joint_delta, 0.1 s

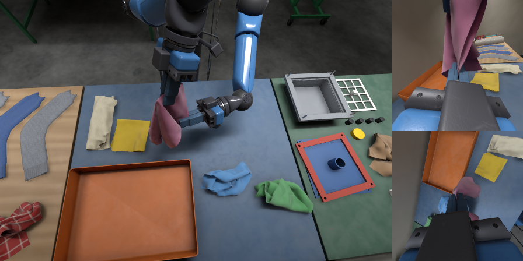R joints -35 14 114 -29 -112 79, 501 -40 336, 44 -24 -87, -80 -55 -25, 6. L joints -4 1 69 105 -65 -138, 503 -6 212, 43 -90 7, -82 -42 -39, 7. Torso joints 840. Base. Camera 738 10 704, -39 5 -92, 0 100 6

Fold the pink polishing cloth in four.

R500501498502498500494 L500500500500500500499 B500500500
